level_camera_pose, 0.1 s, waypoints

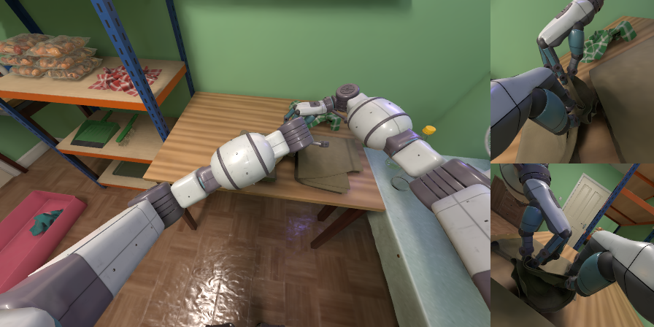R 196 521 609, -49 87 -1, -87 -49 -3, 0, tips 22 46 154, 31 63 155, 5 57 152. L 170 551 515, 0 99 11, -5 11 -99, 0, tips 21 -43 154, 31 -64 155, 5 -59 153. Base. Head 0 52. Camera 1385, 0 78 62, 100 0 0
R549630402451587499413451497000t500500500i500500500m500500500 L543638379500599511495511401000t500500500i500500500m500500500 B500500500 E500500

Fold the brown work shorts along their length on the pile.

R548628403451587499413451497000t504538483i497473487m501493496 L541636378501599510494510401000t504462483i497527487m502510494 E496499
